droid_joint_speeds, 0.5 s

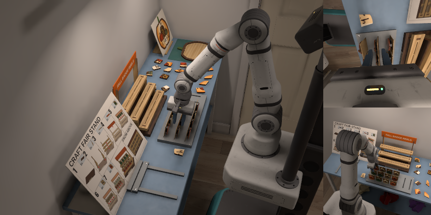R joints -7 10 136 -1 29 -90, 421 42 887, 8 0 -100, 99 13 8, 26. Torso joints 440. Camera 1 1181 2010, 31 -69 -65, -92 -40 -1

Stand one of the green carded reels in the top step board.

[0.00, 0.14, 0.03, -0.01, -0.16, 0.01, 0.77, 0.000]
